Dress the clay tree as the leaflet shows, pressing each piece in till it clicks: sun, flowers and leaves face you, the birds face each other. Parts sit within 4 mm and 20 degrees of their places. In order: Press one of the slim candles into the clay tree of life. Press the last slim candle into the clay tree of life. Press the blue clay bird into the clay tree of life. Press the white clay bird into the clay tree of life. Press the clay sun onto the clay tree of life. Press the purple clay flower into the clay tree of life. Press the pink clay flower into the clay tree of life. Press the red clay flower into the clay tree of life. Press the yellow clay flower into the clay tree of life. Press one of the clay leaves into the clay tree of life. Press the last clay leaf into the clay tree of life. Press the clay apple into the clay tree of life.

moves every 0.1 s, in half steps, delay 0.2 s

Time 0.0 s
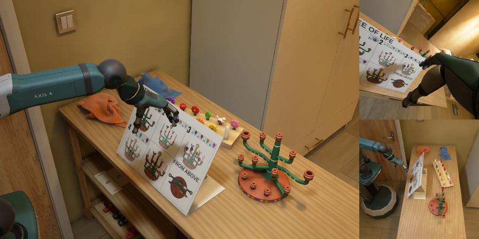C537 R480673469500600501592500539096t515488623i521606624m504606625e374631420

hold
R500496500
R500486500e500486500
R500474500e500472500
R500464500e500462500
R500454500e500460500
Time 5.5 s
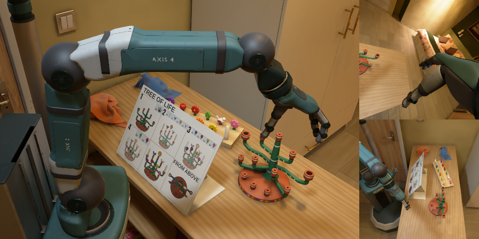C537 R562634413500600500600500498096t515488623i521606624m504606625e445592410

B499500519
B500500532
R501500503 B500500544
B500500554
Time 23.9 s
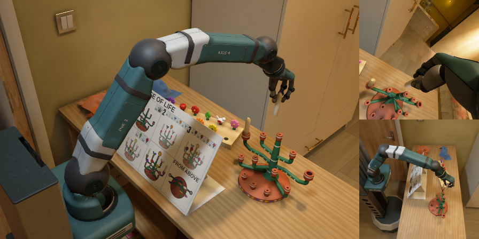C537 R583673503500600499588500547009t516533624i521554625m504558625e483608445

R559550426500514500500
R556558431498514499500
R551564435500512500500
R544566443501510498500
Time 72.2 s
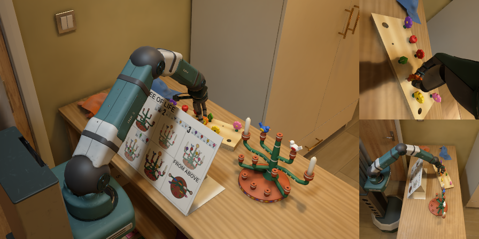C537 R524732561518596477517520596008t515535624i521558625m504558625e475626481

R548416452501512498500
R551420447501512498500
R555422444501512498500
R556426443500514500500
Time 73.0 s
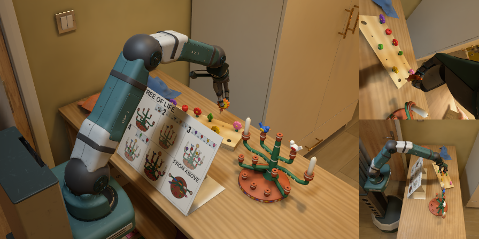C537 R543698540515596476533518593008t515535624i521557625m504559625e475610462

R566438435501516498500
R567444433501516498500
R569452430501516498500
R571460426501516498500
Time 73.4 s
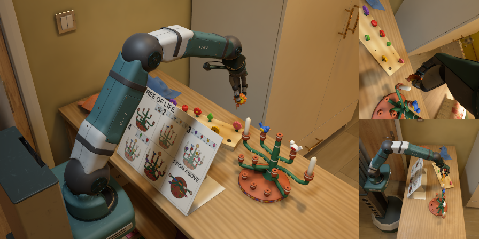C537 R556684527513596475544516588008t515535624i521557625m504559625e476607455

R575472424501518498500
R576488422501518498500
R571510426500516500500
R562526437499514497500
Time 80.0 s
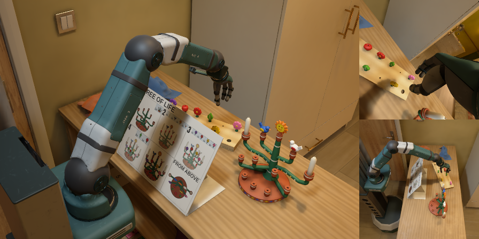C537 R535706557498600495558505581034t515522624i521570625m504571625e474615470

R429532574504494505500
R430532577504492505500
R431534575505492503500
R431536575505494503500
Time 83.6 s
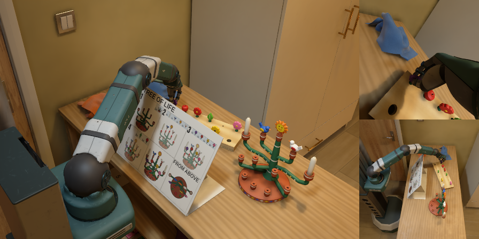C537 R492740603492600501541503591006t515537623i521557625m504558625e464649499

R498510499496480488500t502514495i500490496m500495498
R497510498497488493500t501512496i499492497m500496498
Rt501513496i499491497
Rt501515495i499490496
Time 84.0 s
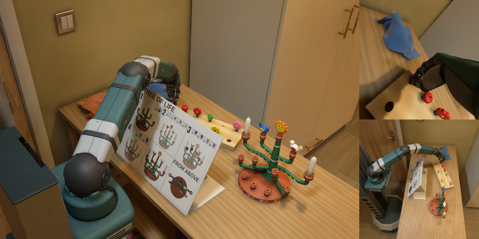C537 R492740603500600497529503596007t516536623i521558625m504558625e463650500

Rt501517494i499489496m500495498
R501508498
R501494498t501514495i499490497m501496498
R502476497t501513496i500491497m501496498
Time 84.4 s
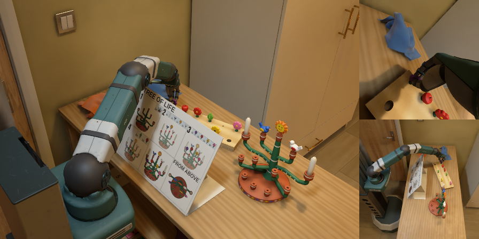C537 R492740603500600497529503596007t515536623i521558625m504558625e463650500

R504450493t501512496
R510432480500502500500i500492497
R524434454500504500500t501511496
R536444430500508500500m500496498
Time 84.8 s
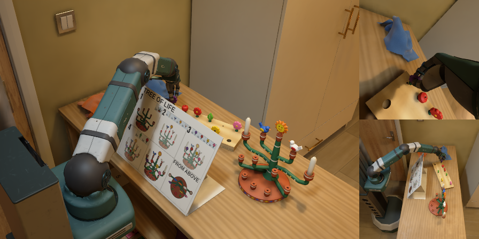C537 R493731601500600497529503596007t515536623i521558625m504558625e463643497

R543452418500510500500
R546458413500512500500
R547462412500514500500t501510497i499493498
R548462410500514500500
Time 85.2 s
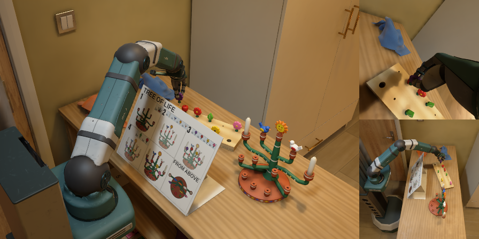C537 R501721585500600498536502593007t515536623i521558625m504558625e465626486

R550464411501514498500
R550466411501514498500
R552470410500516500500
R554470408500516500500
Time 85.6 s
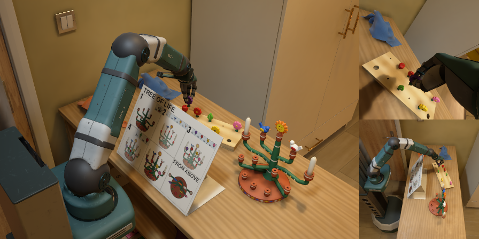C537 R512712564501600500547500588007t515536624i521558625m504558625e466613473

R555472410500518500500
R555474410500518500500
R555478410501518498500
R558480409501520498500
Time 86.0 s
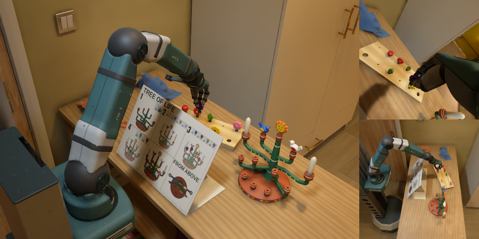C537 R522707545501600501558499582007t515536624i521558625m504558625e466605461

R561484411501520498500
R562488409500520500500
R564494410500522500500
R566500414501522498500
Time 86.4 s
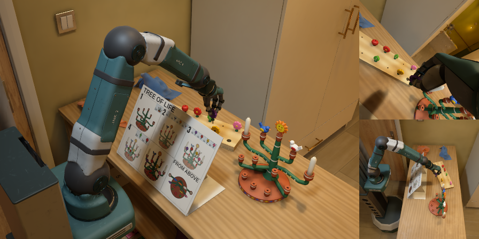C537 R533704528502600502568497573007t515536624i521558625m504558625e466601451

R571514419501520498500
R572526424501520498500
R568542443500516500500
R557554464500512500500
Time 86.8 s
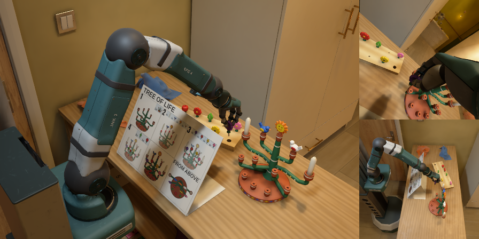C537 R548707510503600503580496560007t515536624i521558625m504558625e470601446

R543552484
R528542496
R515530502501500498500
R510522504
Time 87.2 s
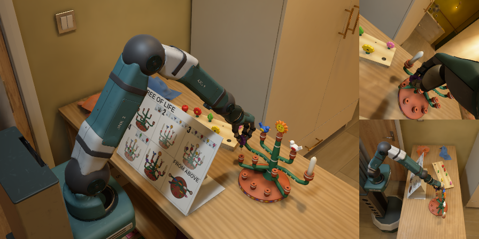C537 R556717507503600502582496557007t515536624i521558625m504558625e478606450

R506512501500500500500
hold
hold
hold
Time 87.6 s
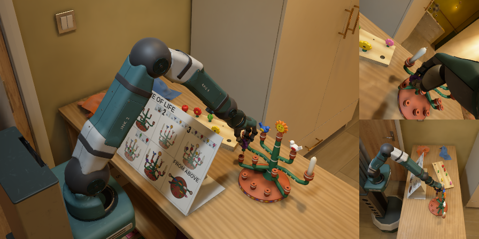C537 R557720508504600502582496557007t515536624i521558625m504558625e481608451

R496506507
R494510513499498502500
R495512511
R498512503
R500514500
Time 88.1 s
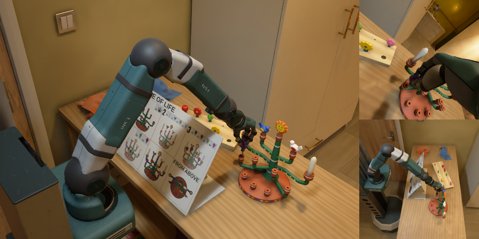C537 R556721509503600502582497557007t515536624i521558625m504558625e481609452

R500518500
R501516498497494498500
R502510497491488495500t500509497
R503508495491486492500
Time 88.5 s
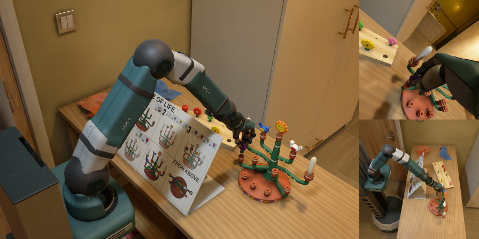C537 R556725509503600501581497559007t515536624i521558625m504558625e483610453

R502508497493486493500
R502506497495492497500
hold
hold
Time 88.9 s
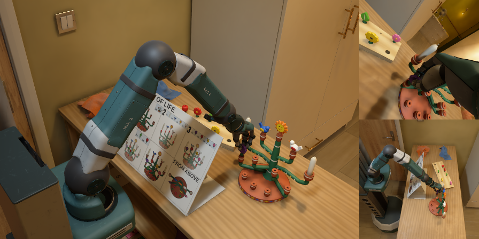C537 R557726509508600496575497566007t515536624i521558625m504558625e484611454

hold
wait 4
R501508498
R501514498
R501512498
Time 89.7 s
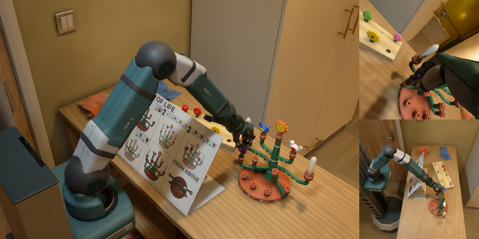C537 R557727508508600495575497566007t515536624i521558625m504558625e484611454

R499512497
hold
hold
R499502497
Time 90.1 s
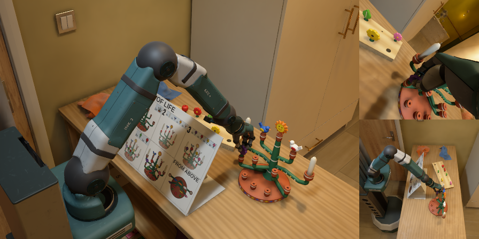C537 R557728508508600496575497566007t515536623i521558625m504558624e484612454

R499496497
R501496498
hold
hold
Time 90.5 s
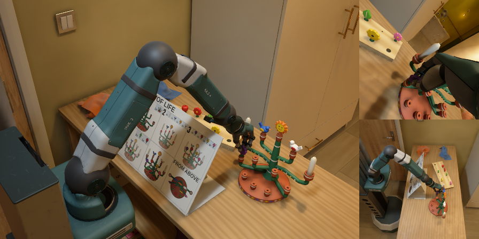C537 R557727508507600495575497566007t515536623i521558625m504558625e484612454

R500496500t500504499i500496499m500498499
R498492499t499500500i500500501m500500501
R498482496t500498500i500502500m500502500
R496470495t500496500i500504500m500504500
R491452492t500490500i500511499m500511499
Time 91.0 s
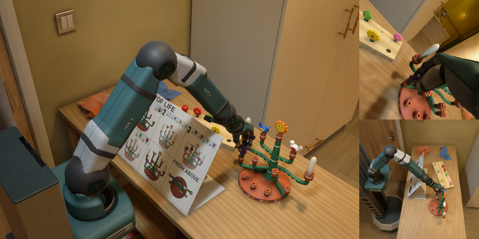C537 R557725508508600495575497566011t515534624i521560626m504560625e483611453

R489436491m500510500
R486420492498498499500t500493501
R486408496498496499500i500502500
R487404511498494499500
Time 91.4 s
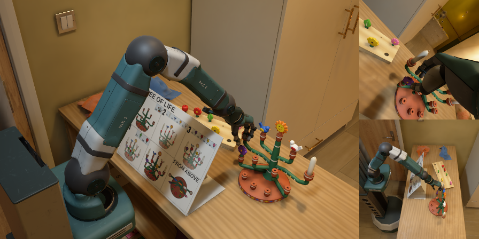C537 R554710506508600495575497567031t514525624i521570625m504570625e476604448

R489408529498492499500
R495438558498488499500
R501472583498484499500
R507508593498484499500
